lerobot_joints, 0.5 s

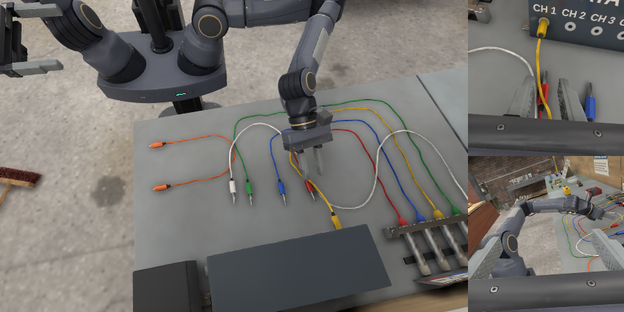R joints -8 -1 -19 116 61 93 75, 317 -101 1196, -7 100 -7, 97 5 -22, 110. L joints 82 65 88 111 53 -50 56, 558 421 933, 80 15 -58, 19 -98 0, 30. Torso joints 488. Camera 737 206 1495, -40 3 -91, 11 99 -2
{"right_j1.pos": -7.8, "right_j2.pos": -0.8, "right_j3.pos": -19.2, "right_j4.pos": 116.2, "right_j5.pos": 61.5, "right_j6.pos": 92.7, "right_j7.pos": 74.5, "right_grip.pos": 100, "left_j1.pos": 81.7, "left_j2.pos": 64.6, "left_j3.pos": 87.6, "left_j4.pos": 110.9, "left_j5.pos": 52.9, "left_j6.pos": -49.7, "left_j7.pos": 55.8, "left_grip.pos": 27, "t1.pos": 488.2}

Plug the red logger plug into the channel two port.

{"right_j1.pos": -7.8, "right_j2.pos": -0.8, "right_j3.pos": -19.2, "right_j4.pos": 116.2, "right_j5.pos": 61.5, "right_j6.pos": 92.6, "right_j7.pos": 74.7, "right_grip.pos": 100, "left_j1.pos": 84.1, "left_j2.pos": 65.3, "left_j3.pos": 88.9, "left_j4.pos": 115.8, "left_j5.pos": 50.2, "left_j6.pos": -52.7, "left_j7.pos": 59.3, "left_grip.pos": 27, "t1.pos": 487.5}
